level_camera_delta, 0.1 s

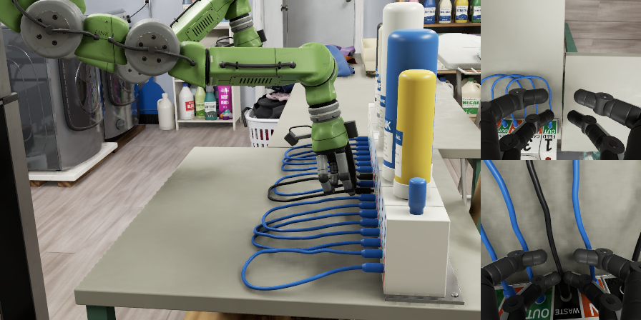R 188 427 1155, 21 97 -7, 29 0 96, 26, tips 18 -21 130, 18 21 130, -18 10 144, -18 -8 144. L 46 289 1603, 29 95 -5, 17 0 99, 26, tips 18 21 131, 18 -21 131, -18 -16 146, -18 17 146. Base. Camera 463, -1 29 96, 100 4 0

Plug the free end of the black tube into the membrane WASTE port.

R513498498500500500499t500501500i500500501m500481490r500523486 L500500500500500500499t500500500i500500500m500500500r500501500 B500500500
